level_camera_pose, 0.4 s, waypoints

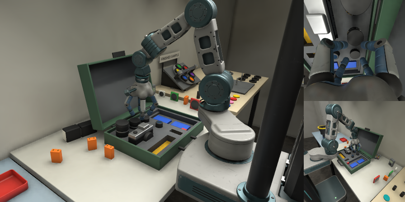R -32 455 966, -1 100 9, -14 -10 99, 58, tips 0 -38 157, 38 0 157, 0 39 158, -38 0 158. Base. Camera 563, 1 38 93, 100 -4 0
R492614492499600509486490599058t500500500i500500500m500500500r500500500 B500500500

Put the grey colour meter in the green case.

R511609523488595529454469583058i501500500
